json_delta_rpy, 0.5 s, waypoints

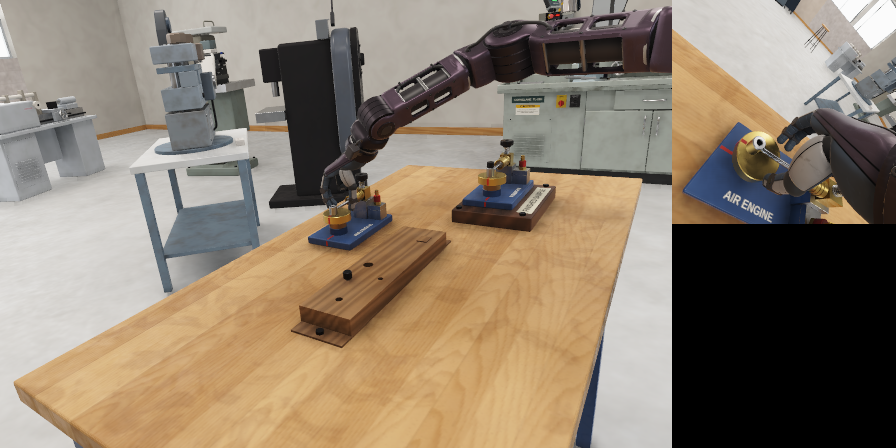R 647 -358 74, 1 1 -100, 85 -52 0, 39, tips 13 14 105, 20 66 105, 5 65 105, -8 34 52, -18 32 49. Camera 504 569 379, 16 -92 -35, -99 -13 -10

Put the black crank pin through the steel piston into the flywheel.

{"arm": {"position": {"x": -5.8, "y": 48.3, "z": 26.5}, "rotation": {"roll": -0.2, "pitch": -0.1, "yaw": 4.5}, "grip": 0.47, "thumb": {"thumb_x": 0.2, "thumb_y": 0.2, "thumb_z": 0.0}, "index": {"index_x": 0.0, "index_y": -2.0, "index_z": 0.6}, "middle": {"middle_x": 0.0, "middle_y": 0.1, "middle_z": 0.0}, "ring": {"ring_x": 0.0, "ring_y": 0.2, "ring_z": 2.9}, "little": {"little_x": 0.2, "little_y": 0.1, "little_z": 0.8}}}
